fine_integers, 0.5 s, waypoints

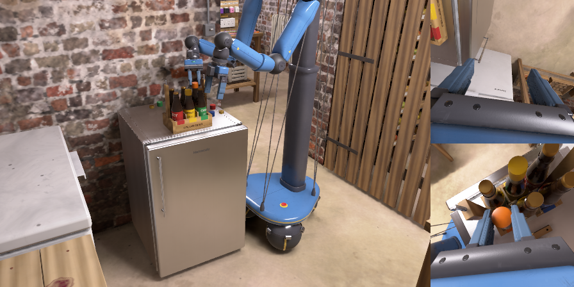R 537 -106 1059, 24 51 -83, 91 -42 0, 32. L 621 215 1110, 23 0 -97, 0 100 0, 94. Base. Camera 1426 1537 1626, -47 -77 -44, -85 53 -1
53684,-10637,105873,-23022,-14730,-7074,3246,62081,21486,111023,50,29130,-20,9400,0,0,0

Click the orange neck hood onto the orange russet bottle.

53684,-10641,105454,-22946,-14816,-7081,0,62048,21492,110995,52,29076,11,9400,-6,-38,-5
